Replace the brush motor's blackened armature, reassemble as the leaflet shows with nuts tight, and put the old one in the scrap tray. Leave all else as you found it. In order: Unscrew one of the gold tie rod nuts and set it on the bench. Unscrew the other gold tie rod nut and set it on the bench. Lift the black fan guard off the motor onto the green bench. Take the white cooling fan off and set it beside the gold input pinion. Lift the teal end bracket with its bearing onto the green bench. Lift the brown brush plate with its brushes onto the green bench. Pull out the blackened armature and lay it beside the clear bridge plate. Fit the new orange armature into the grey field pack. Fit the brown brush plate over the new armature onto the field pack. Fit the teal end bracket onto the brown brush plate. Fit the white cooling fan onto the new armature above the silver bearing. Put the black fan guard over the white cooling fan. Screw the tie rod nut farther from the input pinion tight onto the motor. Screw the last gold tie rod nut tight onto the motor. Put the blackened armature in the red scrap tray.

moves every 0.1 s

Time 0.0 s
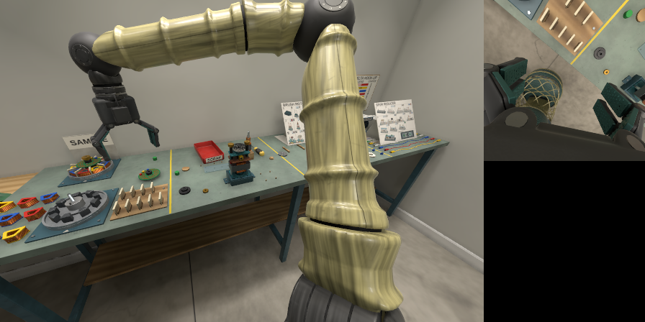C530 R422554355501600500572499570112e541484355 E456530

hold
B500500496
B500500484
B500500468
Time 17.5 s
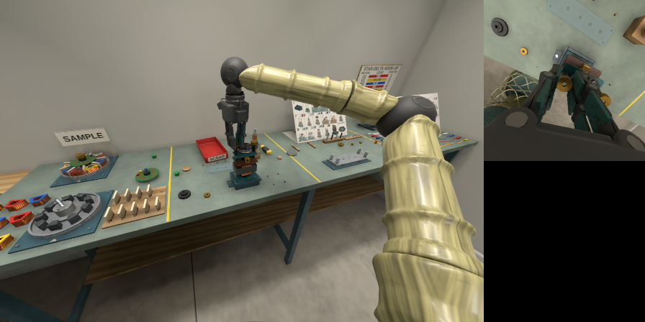C533 R495569388500600500583500556023e609536356 E485533

hold
hold
R500500500500500500500
hold
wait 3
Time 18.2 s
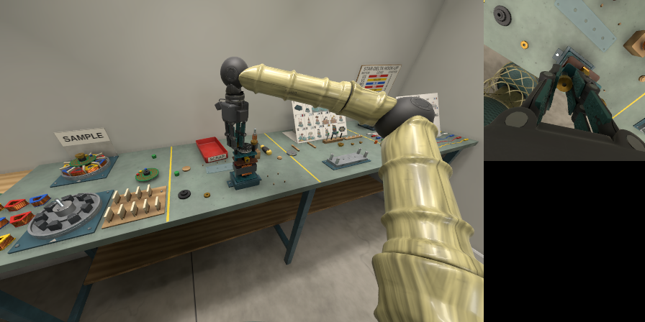C533 R495569388500600500578500563023e608536357 E485533

R500500500500521500511
R500501500500541500500
R500501500500549500500
R499500499500552500500
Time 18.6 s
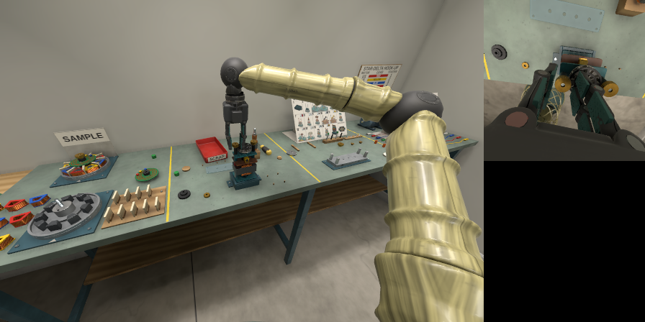C533 R495570388500600500600500508034e608532355 E485533

R498500499500552500500e499488495
R499499499500552500500
R499500500499552500500
R499499499500552500500
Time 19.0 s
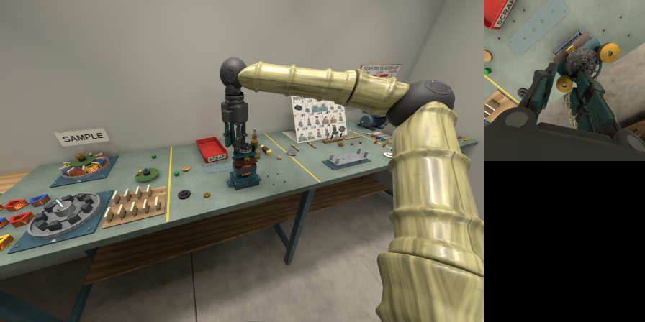C533 R494570388500600500575499434034e608526352 E485533

R500499499500551500500
R500499500500551500500e499487493
R500500500500551500500
R499500500500552500500
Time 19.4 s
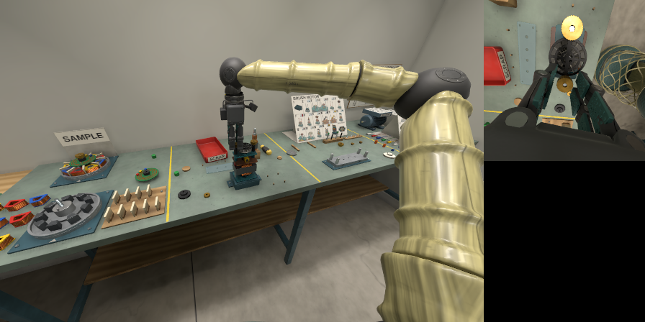C533 R494570388501600500506500400034e608519348 E485533

R499499499500552500500
R500499499500552500500
R500500500500552500500
R500499500500552500500e497485491
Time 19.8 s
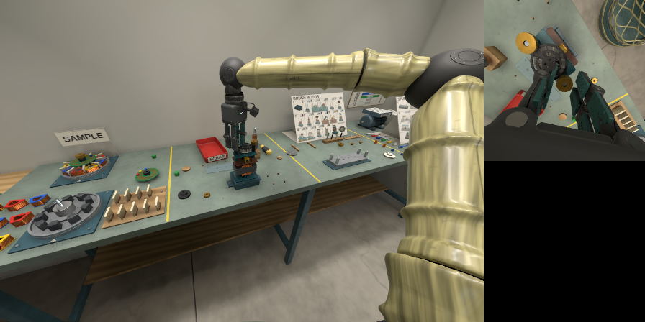C533 R494570388501600500433500426034e606511344 E485533

R499499500500553500500
R499500500500554500500
R500499499500554500500
R500499499500554500500
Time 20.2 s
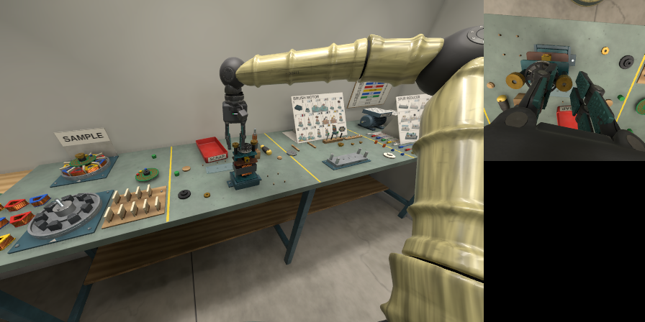C533 R495570388501600499401500489034e604503339 E485533

R500499500500555500500
R499499500500555500500
R499499499500554500500e490479485
R499500499500554500500
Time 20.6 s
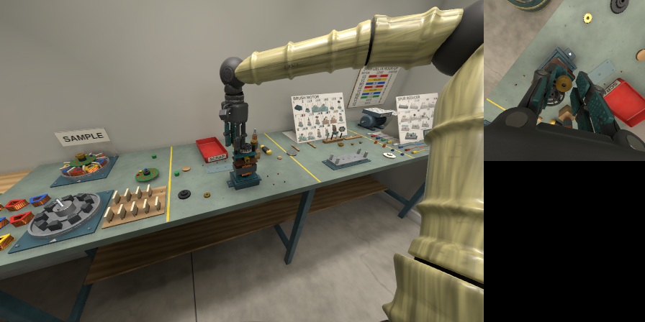C533 R495570388500600499426501567034e599493332 E485533

R500500500500554500500
R499499500500554500500
R499499500500548500500
R500499500500528500500
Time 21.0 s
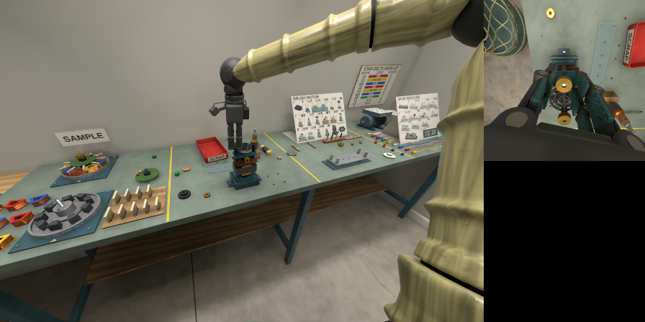C533 R495570388500600499501501600034e592483324 E485533

R500500500500509500500
hold
hold
hold
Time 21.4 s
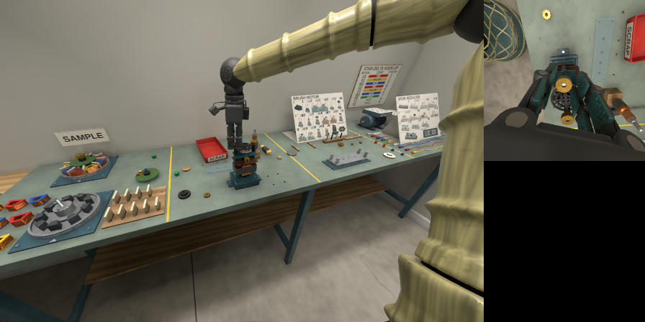C533 R495570388500600499504501600034e591482323 E485533

R500499500500496499466
R500500500500477499500
R500500500500456500500
R501500500500447501500e521528521
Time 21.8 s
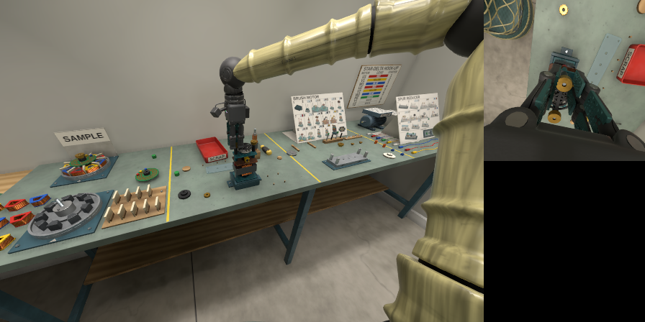C533 R495569388500600499460501592023e594486327 E485533

R500500500500446501500
R499500500500446500500
R499500500501446500500
R499500500501445500500
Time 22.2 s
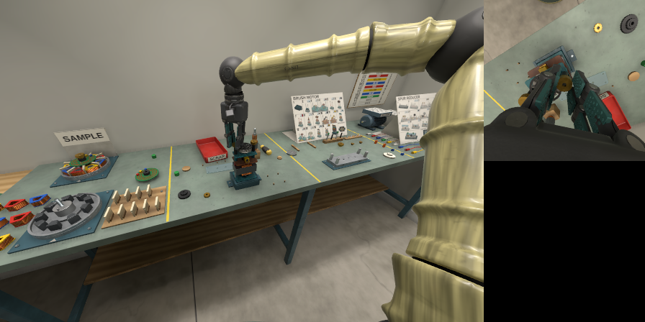C533 R495569388501600499406501533022e601497335 E485533

R500500500500445501500
R500500500500445501500e510525516
R499501500500446500500
R499501500500446500500
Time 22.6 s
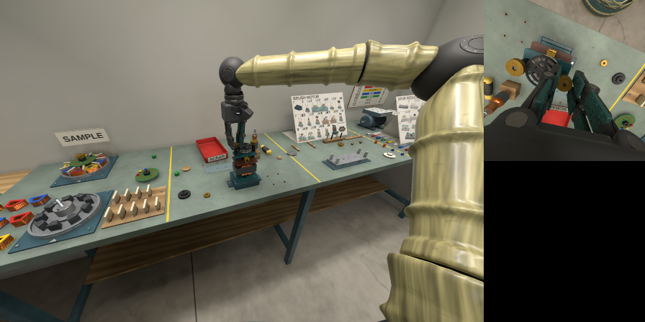C533 R494569388501600500412501452022e605507341 E485533

R499501500500446500500
R499501500500447500500
R499501500500448501500e505521512
R499501500500448501500
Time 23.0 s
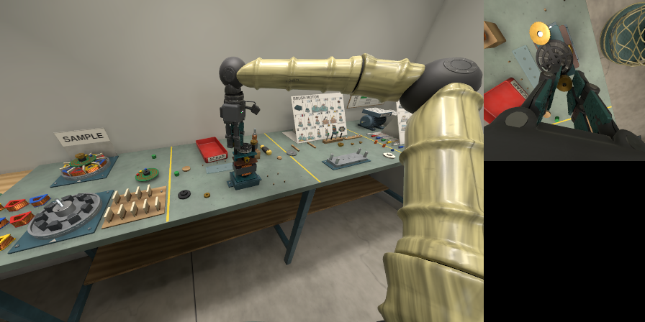C533 R494569388501600500475500403022e607515346 E485533

R500501500500448500500
R499501500500448500500
R499501500500449500500
R499501500500449500500
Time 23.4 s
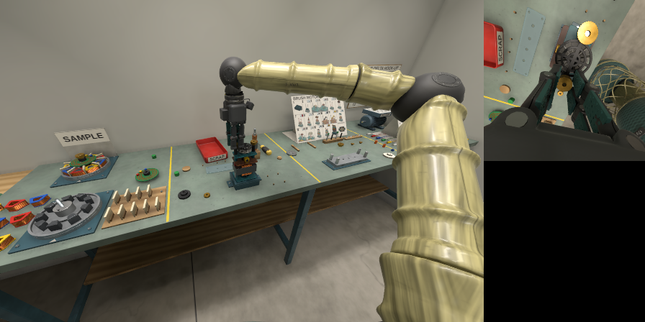C533 R494569388501600500551500414022e608522350 E485533

R499501500500448500500e502518509
R499501500500448500500
R499501500500448500500
R499501500500448500500
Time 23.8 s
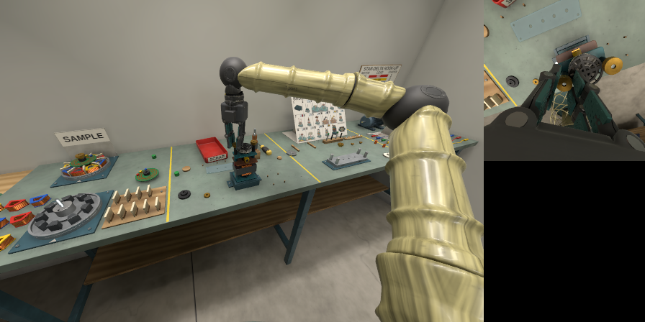C533 R494569388501600500597499477022e608529353 E485533

R499501500500448500500
R499501500500448500500e500516507
R500501500500449500500
R500501500500457501500
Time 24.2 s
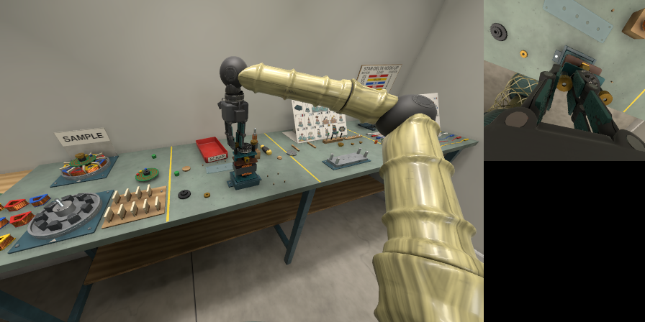C533 R494569388500600500586500551022e608534356 E485533

R500501500500477500500
R499501500500493500500
hold
hold
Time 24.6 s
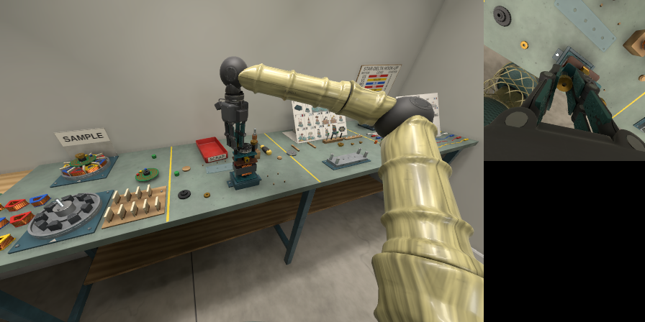C533 R494569388500600500578500562022e608536357 E485533

R500501500500522500511
R500501500500545500500
R499501500500552500500e501490495
R499499499500552500500
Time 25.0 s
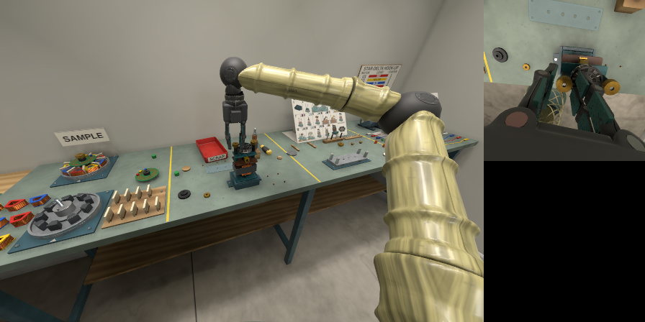C533 R494569388500600500600500504033e608532355 E485533

R500500499500552500500
R500499499500552500500
R500499500500552500500
R499499500500551500500
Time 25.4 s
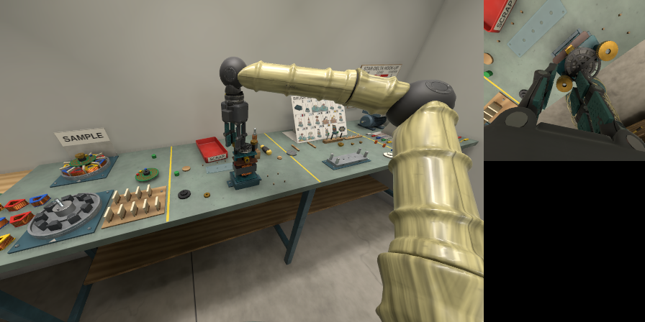C533 R494569388501600500573499431033e608526352 E485533

R500500500500552500500e500488494
R500500500500552500500
R500499500500552500500
R499499499500551500500
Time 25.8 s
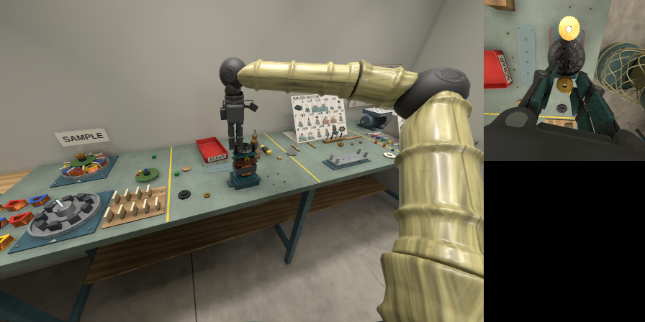C533 R495570388501600500502500400033e607519349 E485533

R499499499500551501500
R500500500500552500500
R500500500500552500500e497485491
R499499500500552500500
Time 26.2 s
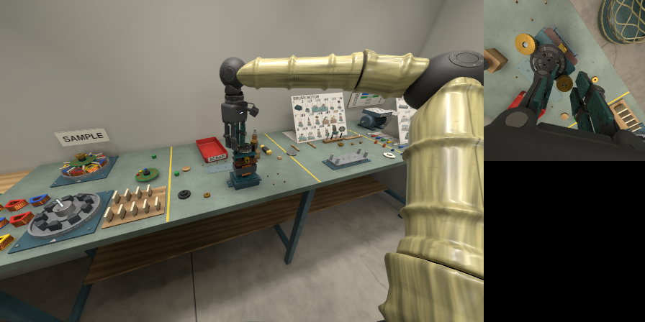C533 R494570388501600500430500429033e606512345 E485533

R500499499500552500500
R500499499500553500500
R499499500500553500500
R499499500500554500500
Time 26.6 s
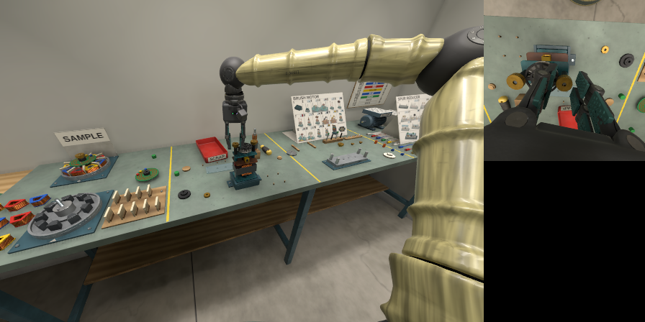C533 R495569388500600499400500502033e604503339 E485533

R500500500500554500500e492481487
R500499499500554500500
R499499500500554500500
R499499499500554500500
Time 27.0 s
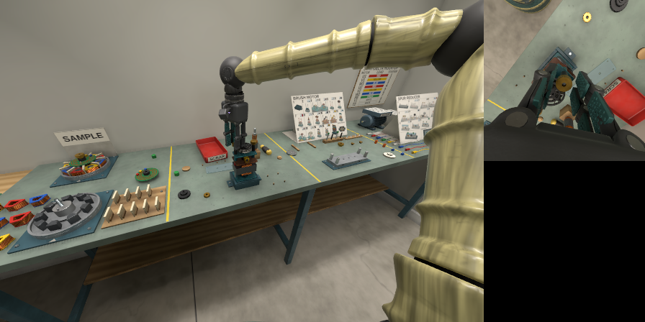C533 R494569388500600499427501568033e599494333 E485533

R499499499500554500500
R500499500500554500500
R500500500500548500500e485479484
R499500500500527500500
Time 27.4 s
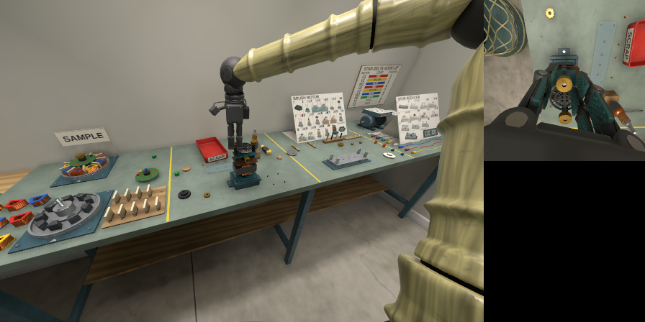C533 R495570388500600500502500600033e593484325 E485533

R500500500
hold
hold
hold
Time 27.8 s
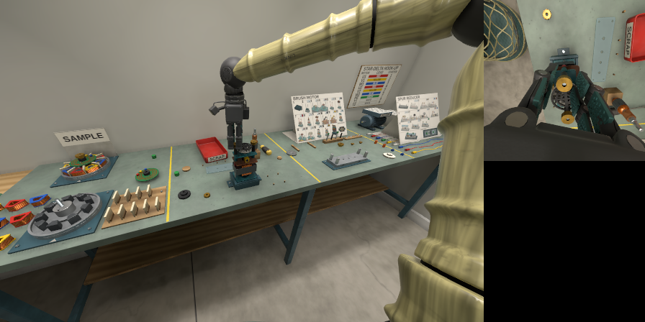C533 R495569388500600500504500600033e592483324 E485533

R499500500500477500467
R500500500500454500500
R501501501500446500500
R500501500500446500500
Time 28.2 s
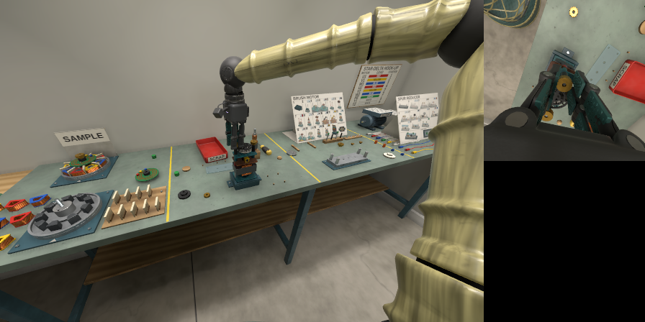C533 R494569388500600499442501581023e597490330 E485533

R500501500501446500500
R500501500501446500500
R500501501500446500500e511526518
R500501501500445500500
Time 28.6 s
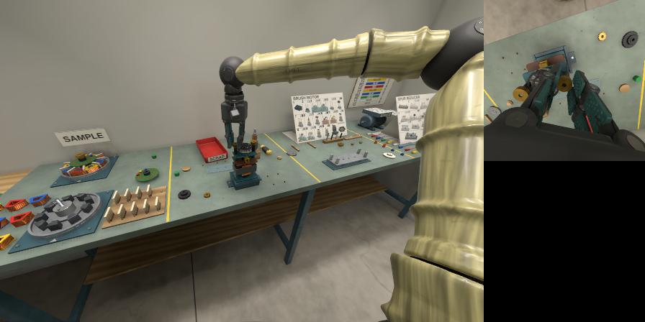C533 R495569388501600499403501523023e603500337 E485533

R500501501500445500500
R499501500500446500500
R500501500500447500500
R500501500500448500500
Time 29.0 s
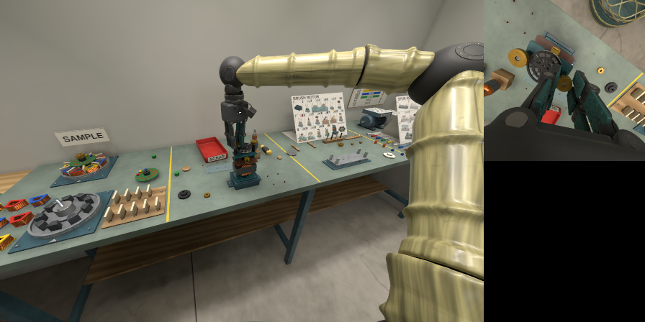C533 R495569388501600500424500435023e606509343 E485533

R499501500500448500500e505521512
R499501500500448501500
R499501500500449501500
R499501500500449500500
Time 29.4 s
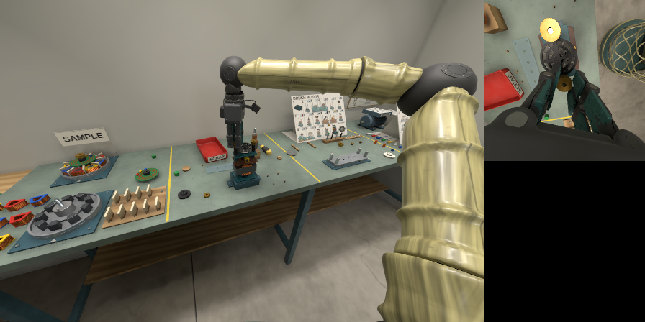C533 R495569388500600500492500400023e607517347 E485533

R499501500500448500500
R499501500500448500500
R499501499500448500500e502518509
R499501499500448500500
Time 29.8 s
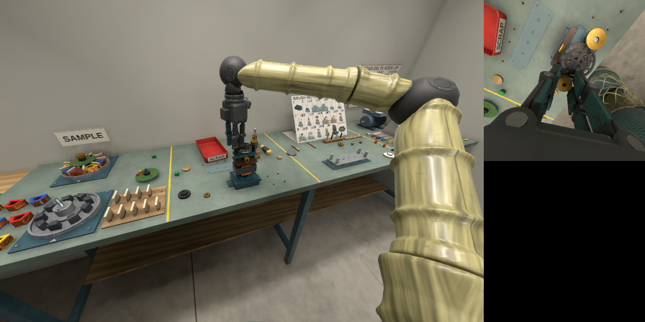C533 R494569388501600500566499425023e608524351 E485533

R499501499500448500500
R499501499500448500500
R499501499500448500500
R500501499500448501500
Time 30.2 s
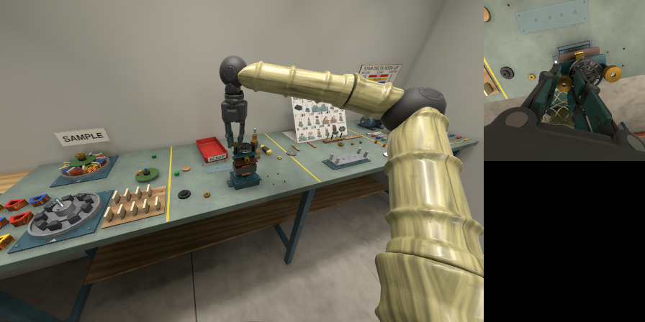C533 R494569388501600500600499494023e608530354 E485533

R500501499500448500500e501518508
R500501499500448500500
R500501499500455500500
R500502499500474500500
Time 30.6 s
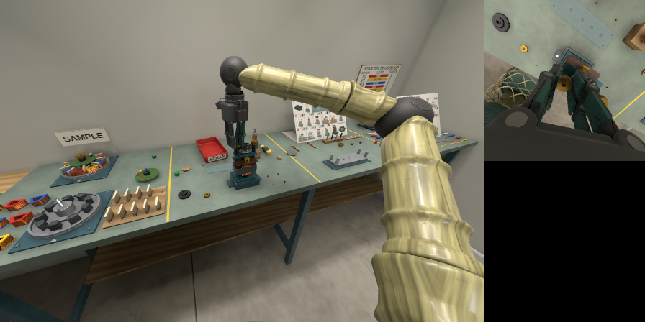C533 R494569388500600500580500560023e608536357 E485533

hold
hold
R500500500500500500500
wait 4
R500500500500500500500
hold
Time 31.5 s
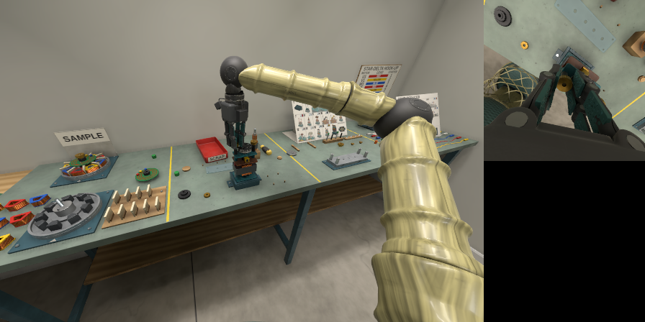C533 R494569388500600500578500563023e608537357 E485533

hold
hold
R500501500499521500511
R500501499499542500500
R500501499500550500500
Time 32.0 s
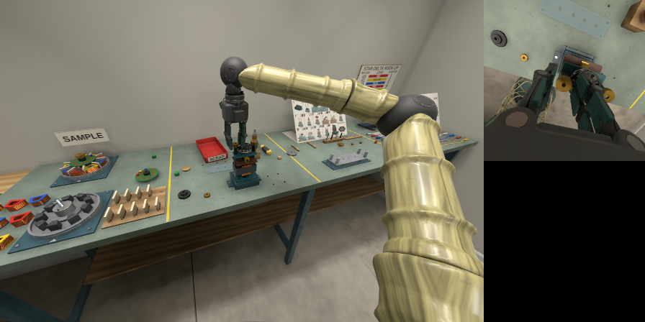C533 R494569388500600500596500527034e608534356 E485533

R499500500500551500500
R499499500500551500500e499489495
R499500500500552500500
R500500500499552500500
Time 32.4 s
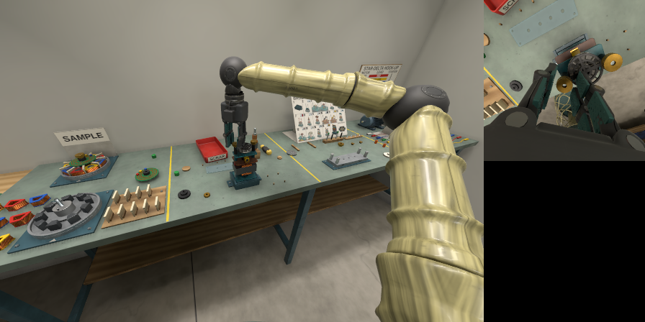C533 R494569388500600500587500450034e608528353 E485533

R499499499499551500500
R499499499500552500500
R500499500500551500500
R500499500500551500500e499487493
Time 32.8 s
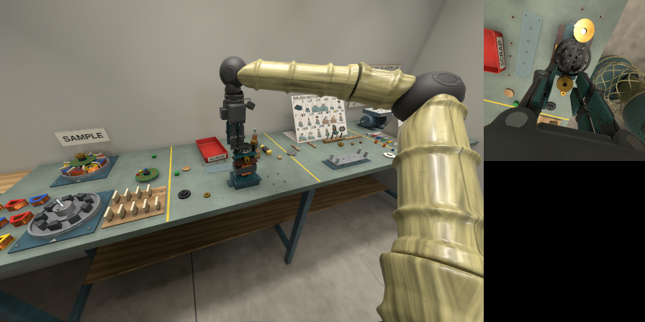C533 R494569388500600500535499406034e608521350 E485533

R500500500500552500500
R499500500500552500500
R500499499500552500500
R499499499500551500500
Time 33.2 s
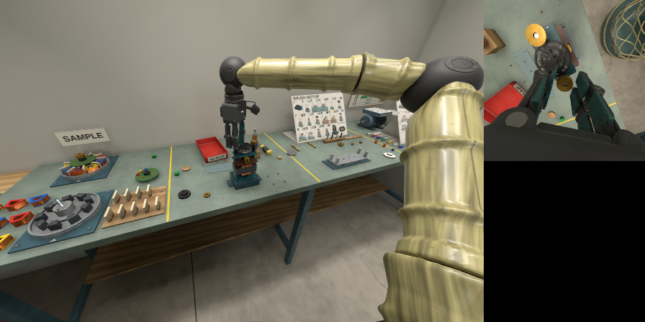C533 R494569388500600499449500414034e607514346 E485533

R500499499500551500500e497485491
R500499500500552500500
R500500500500553500500
R499499500500554500500
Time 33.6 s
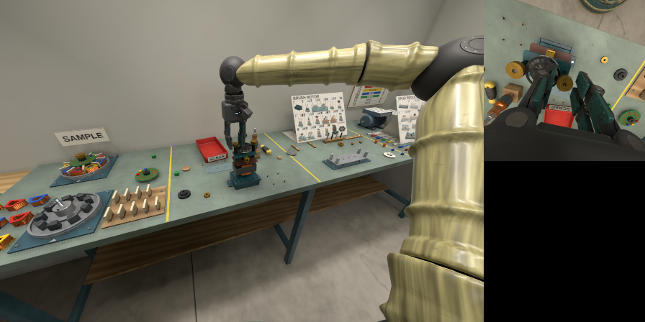C533 R494569388500600499405500467034e605507341 E485533

R499499499500554500500
R500499500500554500500
R500500500500554500500e492480487
R499500499500554500500
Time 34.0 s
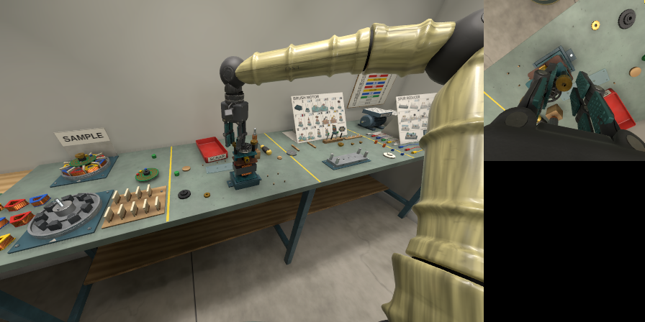C533 R495569388500600499418500557034e602498335 E485533

R499500499500554500500
R499499499500554500500
R500499500500554500500
R500499500500551500500
